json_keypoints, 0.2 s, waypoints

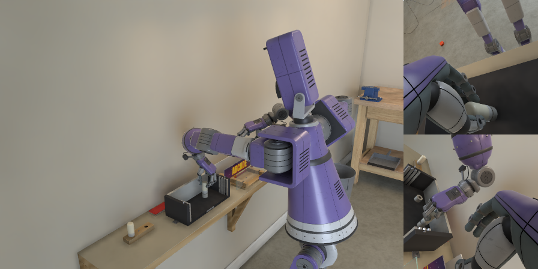R 391 -210 263, 36 11 -93, 56 77 31, 44, tips 15 17 124, 24 76 125, 6 76 125, -10 40 66. L 500 -11 89, 25 0 -97, 90 38 23, 20, tips 19 -29 124, 24 -63 125, 6 -64 125, -10 -43 55. Base. Camera -498 1185 941, 60 -71 -36, -77 -64 -3
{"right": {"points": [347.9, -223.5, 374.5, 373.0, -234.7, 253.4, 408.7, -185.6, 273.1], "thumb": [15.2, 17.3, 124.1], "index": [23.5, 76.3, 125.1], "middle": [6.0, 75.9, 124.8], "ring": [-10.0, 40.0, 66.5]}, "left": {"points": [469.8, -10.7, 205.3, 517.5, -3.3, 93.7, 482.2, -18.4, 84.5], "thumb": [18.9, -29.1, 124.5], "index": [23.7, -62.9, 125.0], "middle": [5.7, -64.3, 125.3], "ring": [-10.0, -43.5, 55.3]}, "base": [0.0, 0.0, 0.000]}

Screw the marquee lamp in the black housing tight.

{"right": {"points": [348.4, -224.0, 374.6, 373.3, -235.4, 253.4, 409.2, -185.9, 273.2], "thumb": [15.3, 17.0, 124.2], "index": [23.4, 76.4, 125.1], "middle": [6.0, 76.1, 124.9], "ring": [-10.0, 40.0, 66.6]}, "left": {"points": [470.3, -12.4, 208.2, 512.6, -7.6, 95.2, 489.2, -17.6, 89.0], "thumb": [18.9, -28.1, 124.5], "index": [22.7, -63.9, 125.0], "middle": [5.7, -65.3, 125.3], "ring": [-10.0, -43.0, 55.6]}, "base": [0.1, -0.2, 0.000]}
